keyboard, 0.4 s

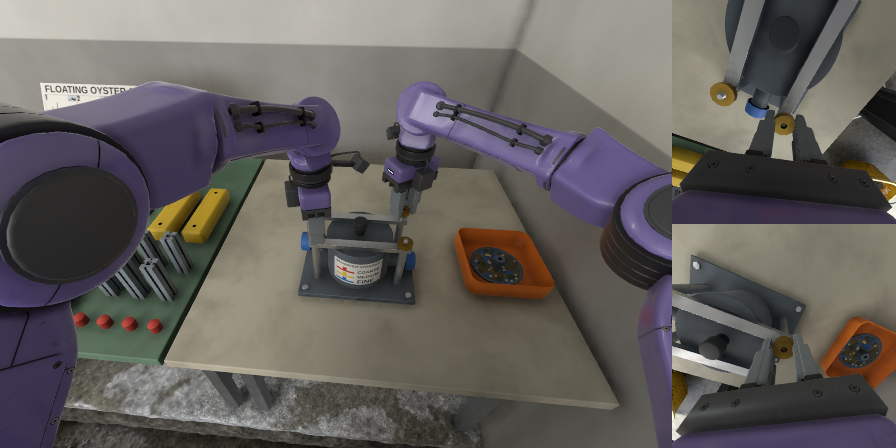R 142 404 487, 0 100 0, 88 0 47, 27. L -40 404 418, 0 100 0, 19 0 -98, 27. Base. Camera 555, 0 68 74, 100 0 0

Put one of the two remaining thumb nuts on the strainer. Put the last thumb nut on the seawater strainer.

R> f6 e2 x10 L> f6 e2 x27
